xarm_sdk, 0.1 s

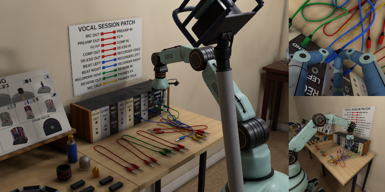R 561 -140 113, -1 0 -100, -24 97 0, 7, tips 0 -16 146, 7 7 144, -4 6 142. Base. Camera -597 1187 782, 65 -68 -33, -72 -69 0
arm.set_servo_cartesian([560.6, -139.9, 112.9, 180.0, -0.5, -166.4])
arm.set_gripper_position(39)
arm.move_thumb(0.0, -16.0, 145.6)
arm.move_index(7.1, 7.1, 143.8)
arm.move_middle(-4.3, 6.4, 142.2)
base.move(0.0, 0.0, 0.0)

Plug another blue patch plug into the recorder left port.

arm.set_servo_cartesian([561.7, -140.5, 111.6, 180.0, -0.4, -166.5])
arm.set_gripper_position(25)
arm.move_thumb(0.0, 4.5, 134.3)
arm.move_index(-11.3, -6.9, 128.5)
arm.move_middle(10.7, -6.5, 129.2)
base.move(0.2, 0.0, 0.0)
